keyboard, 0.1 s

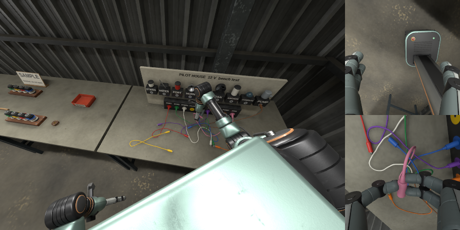R 183 643 460, 10 99 -4, 51 -2 86, 6, tips 0 -13 128, 12 10 130, -12 11 129. L -302 667 -20, 1 100 0, 93 -1 36, 126, tips 0 75 145, 12 -74 147, -12 -74 147. Base. Head -26 53. Camera 798, 0 80 60, 100 0 0

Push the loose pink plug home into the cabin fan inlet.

R> d10 r5 w5 q9 l1 x6 thumb 0 2 -3 index 0 -1 0 middle 0 -1 0
